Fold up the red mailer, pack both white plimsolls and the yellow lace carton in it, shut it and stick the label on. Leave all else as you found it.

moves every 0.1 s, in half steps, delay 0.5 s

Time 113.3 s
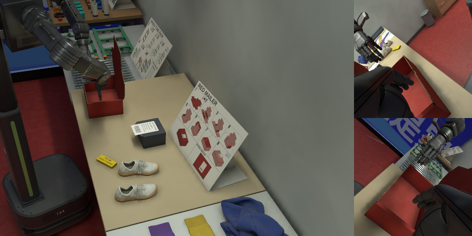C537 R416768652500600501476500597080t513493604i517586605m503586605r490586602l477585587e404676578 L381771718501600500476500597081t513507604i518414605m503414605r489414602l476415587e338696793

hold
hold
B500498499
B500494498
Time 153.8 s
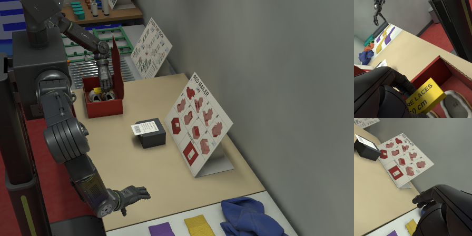C537 R471766482521595523563469571080t513493604i517586605m503586605r490586602l477585587e437661439 L415779680500600500472500596030t512482605i517440605m504439605r489440602l477443592e359687684

Lt500506500i500494500m500494500r500494500l500493500
Lt500510500i500490500m500489500r500489500l500484500
Lt500514500i500486500m500485500r500485500l500484499
Lt500516500i500484500m500483500r500483499l501485496
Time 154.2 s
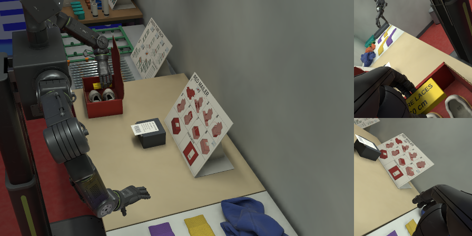C537 R471766482521595523563469571080t513493604i517586605m503586605r490586602l477585587e437661439 L415772680500600500472499596034t512484605i517438606m503438605r489439603l477442592e357682684

Lt501513500i500487500r500488499l501490496
Lr500493499
Ll499494497
Lm500499500 B499502500
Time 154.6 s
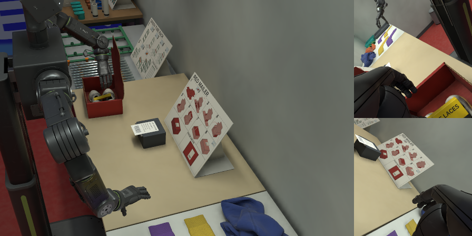C537 R471766482521595523563469571080t513493604i517586605m503586605r490586602l477585587e437661439 L415772680500600500472500596049t512491605i517430606m503430605r489429603l476429593e357682684

Lt500501500 B497508501
B495516502
B493524504
B491532505
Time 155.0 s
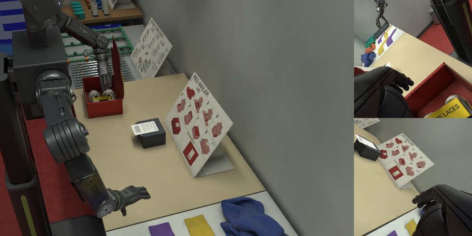C537 R471766482521595523563469571080t513493604i517586605m503586605r490586602l477585587e437661439 L415772680500600500472500596078t513506605i517415606m503416605r489415602l477418589e357682684

B489538505
B487544506
B485549507
B483554508
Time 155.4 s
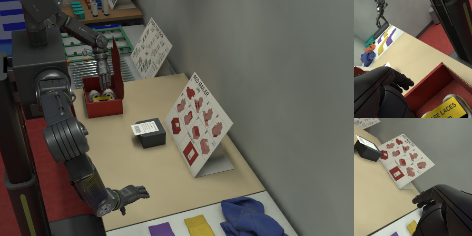C537 R470767484521595524563469571080t513493604i517586605m503586605r490586602l477585587e435661442 L413772682499600501472499596079t513507604i517416606m503415606r489415602l477417588e355682687

B482557508
B481561509
B481563509
B480565509
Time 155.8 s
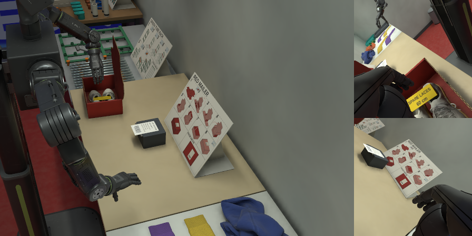C537 R460766503520595524561469572080t513493604i517586605m503586605r490586602l477585587e424661462 L399772699500600500470500595079t513507604i517416606m503415606r489415602l477417588e339682705

B480566510
B480566510
B480565509
B480564509
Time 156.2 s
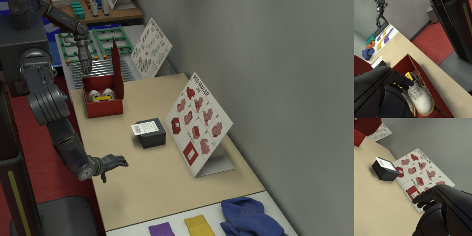C537 R447766523520595524560469574080t513493604i517586605m503586605r490586602l477585587e414661479 L382772718500600500468499595079t513507604i517416606m503415606r489415602l477417588e324682720

B481561509
B483557508
B484553508
B486548507
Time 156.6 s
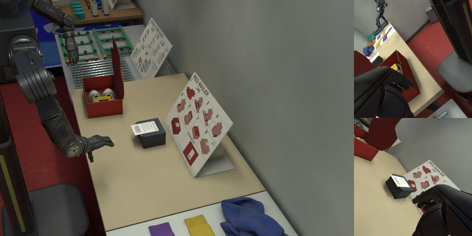C537 R430766550519595525558469576080t513493604i517586605m503586605r490586602l477585587e399661505 L359772743500600500465500594079t513507604i517416606m503415606r489415602l477417588e301682743

B487542506
B489536505
B491530504
B493524503
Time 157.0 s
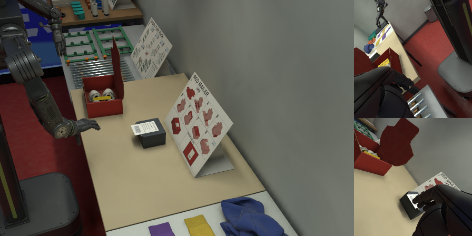C537 R411766577519595525555469577080t513493604i517586605m503586605r490586602l477585587e380661533 L335772768500600500462500593079t513507604i517416606m503415606r489415602l477417588e275682768

B495516503
B498508502
hold
hold
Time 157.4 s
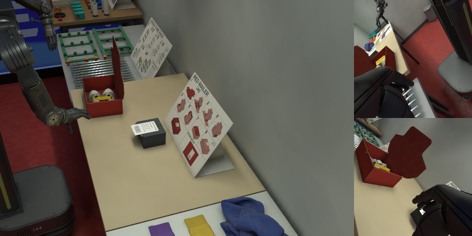C537 R400766593518595525554469578080t513493604i517586605m503586605r490586602l477585587e370661547 L320772782500600500461500592079t513507604i517416606m503415606r489415602l477417588e262682780

hold
hold
hold
hold
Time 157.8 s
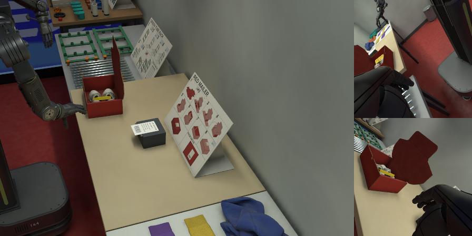C537 R396766598518595525553469579080t513493604i517586605m503586605r490586602l477585587e368661551 L315772787500600500460500592079t513507604i517416606m503415606r489415602l477417588e258682784

hold
hold
hold
R501500502
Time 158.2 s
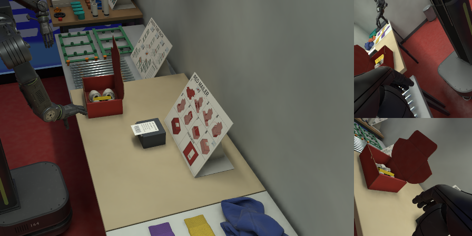C537 R397766597518595526554469578080t513493604i517586605m503586605r490586602l477585587e368661551 L316772786500600500460500592079t513507604i517416606m503415606r489415602l477417588e258682783

R502504514505500496500
R508512539512500490500
R516520570520500483500
R526524603526502475500
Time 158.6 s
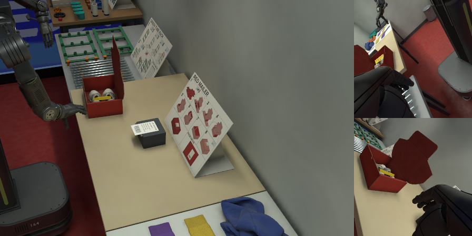C537 R397766598518595526554469579080t513493604i517586605m503586605r490586602l477585587e368661551 L316772787500600500460500592079t513507604i517416606m503415606r489415602l477417588e258682784

R535522631532504469500
R540514653537508465500
R543502669539514465500
R544488679537520465500
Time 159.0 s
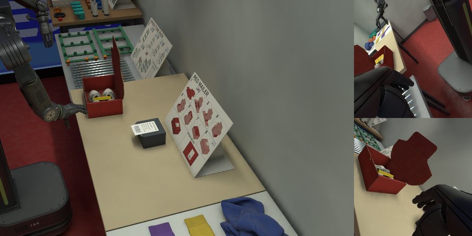C537 R398767601520594528553465578080t513493604i517586605m503586605r490586602l477585587e368664551 L316772787500600500460500592079t513507604i517416606m503415606r489415602l477417588e258682784

R542476678536522468500
R537464669533524473500
R529458650529524480500
R521456627523522486500
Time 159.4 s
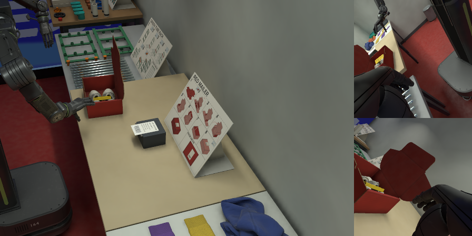C537 R405771627539580546545440566080t513493604i517586605m503586605r490586602l477585587e368693551 L316772786500600500460500592079t513507604i517416606m503415606r489415602l477417588e258682784

R516460602518518490500
R510470570513514494500
R506480540
hold
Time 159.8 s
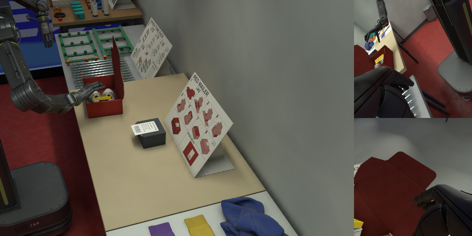C537 R414766659559560555540420545080t513493604i517586605m503586605r490586602l477585587e368720565 L316772787500600500460500592079t513507604i517416606m503415606r489415602l477417588e258682784

hold
hold
hold
hold
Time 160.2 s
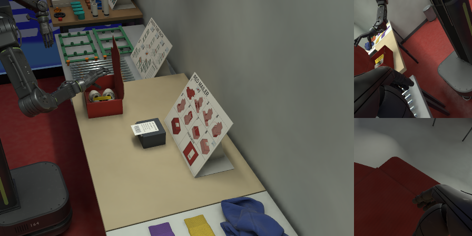C537 R417760676568550554539414532080t513493604i517586605m503586605r490586602l477585587e367731576 L316772787500600500460500592079t513507604i517416606m503415606r489415602l477417588e258682783

hold
R499500496
hold
hold
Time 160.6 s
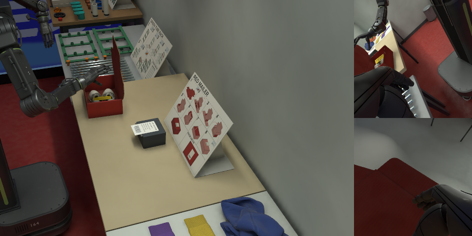C537 R418759677568550554539413531080t513493604i517586605m503586605r490586602l477585587e367732576 L316772787500600500460500592079t513507604i517416606m503415606r489415602l477417588e258682783

hold
L501498497
L517500488499496496500
L552504473496490487500
L599504450491480478500
L650496425483470467500e538548507
L693478399477462461500e557554509
L727450376468456458500e581556510
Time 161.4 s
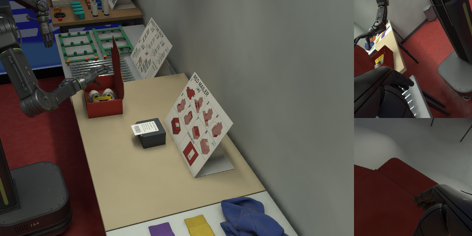C537 R418759677568550554539413531080t513493604i517586605m503586605r490586602l477585587e367732576 L316772786500600500460500591079t513507604i517416606m503415606r489415602l477417588e258683784

L744418351460452458500e604554509
L747386332452450463500e628542508
L731360314447450471500e650520503
L700344304445454480500
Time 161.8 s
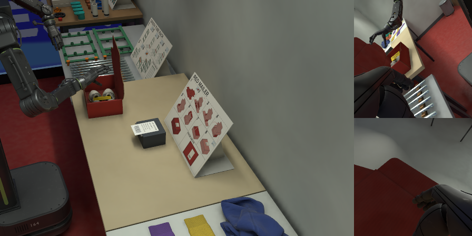C537 R418759677568550553539413531080t513493604i517586605m503586605r490586602l477585587e367732576 L336773777515599494449513585079t513507604i517416606m503415606r489415602l477417588e261688784

L658344303451460492500
L612360311461462502500
L568384332472464511500e661412458
L531414360486464515500e642394446
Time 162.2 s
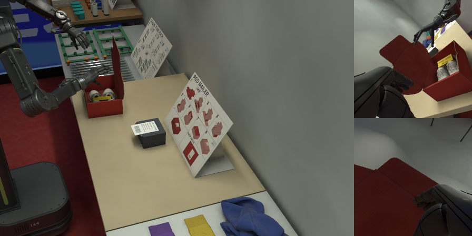C537 R418759677568550553539413531080t513493604i517586605m503586605r490586602l477585587e367732576 L385754746543587476432549555079t513507604i517416606m503415606r489414602l477417588e286698786

L503440398500462515500e622374436
L487462439514462510500e599372429
L478474476521462506500e574378428
L477482501523464501500e554392431
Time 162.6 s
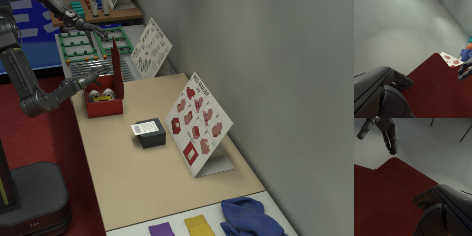C537 R418759677568550553539413531080t513493604i517586605m503586605r490586602l477585587e367732576 L409729712551579466423559523079t513507604i517416606m503415606r489414602l477417588e317688782

L478484517523468499500e535410439
L483486520520476496500e523436453
L488488516514486498500e511458469
hold
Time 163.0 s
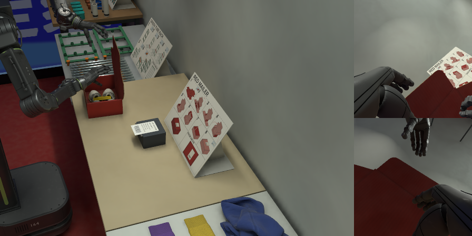C537 R418759677568550554539413531080t513493604i517586605m503586605r490586602l477585587e367731576 L409721698551584481416553506079t513507604i517416606m503415606r489414602l477417588e336666770

L495498506
L497500503502498499500
hold
hold
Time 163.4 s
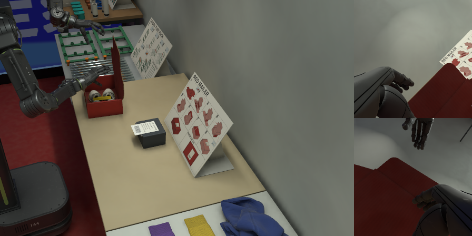C537 R418759677568550554539413531080t513493604i517586605m503586605r490586602l477585587e367732576 L406719701554584498416554499079t513507604i517416606m503415606r489414602l477417588e340655762

Li500497499
Lt514493501i501491497m500497500r500499500
Lt539469496i502482492m500485498r500492499l499496498
Lt549444482i504471483m500470491r499482494l497494497
